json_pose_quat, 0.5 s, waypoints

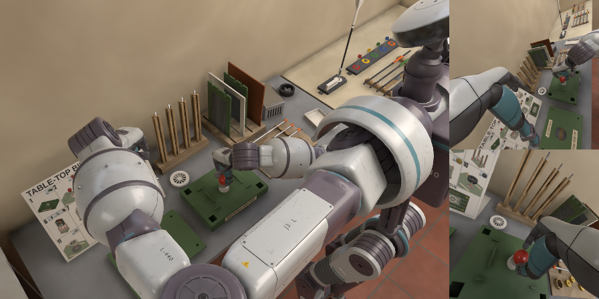R 473 195 89, -1 -1 -100, 97 -25 0, 25, tips 21 26 153, 24 88 155, 9 55 88. L 458 519 428, 0 0 -100, -71 71 0, 119, tips 22 14 152, 30 -130 154, 6 -130 154. Base. Camera -192 769 1241, 50 -43 -75, -66 -75 0
{"right": {"position": [0.473, 0.195, 0.089], "rotation": [0.002, 0.791, 0.612, -0.005], "gripper": 0.025, "thumb": [0.021, 0.026, 0.153], "index": [0.024, 0.088, 0.155], "middle": [0.009, 0.055, 0.088]}, "left": {"position": [0.458, 0.519, 0.428], "rotation": [0.002, 0.384, -0.923, 0.002], "gripper": 0.119, "thumb": [0.022, 0.014, 0.152], "index": [0.030, -0.130, 0.154], "middle": [0.006, -0.130, 0.154]}, "base": [0.000, 0.000, 0.000]}

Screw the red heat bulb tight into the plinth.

{"right": {"position": [0.473, 0.195, 0.088], "rotation": [0.002, 0.791, 0.612, -0.006], "gripper": 0.004, "thumb": [0.001, 0.042, 0.154], "index": [0.043, 0.072, 0.154]}}
